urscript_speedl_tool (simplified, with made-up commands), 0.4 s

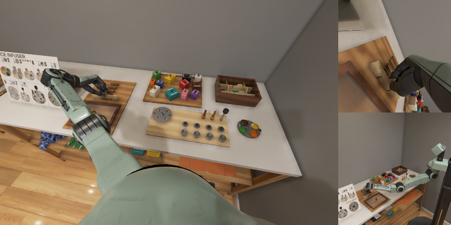R -410 564 602, 50 87 -1, 7 -4 100, 0, tips 19 47 148, 30 65 150, 8 64 149, -13 48 74. Base. Head -7 52. Camera 624, 0 78 62, 100 0 0

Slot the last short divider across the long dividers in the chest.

speedl(in_tool([-0.008, 0.001, -0.015, 0.00, 0.00, 0.00]), a=5)
rq_move(255)
set_thumb([0.000, 0.000, 0.000])
set_index([0.000, 0.000, 0.000])
set_middle([0.000, 0.000, 0.000])
set_ring([0.000, -0.004, 0.005])
set_base([0.000, 0.000, 0.000])
set_head([0.00, 0.00])
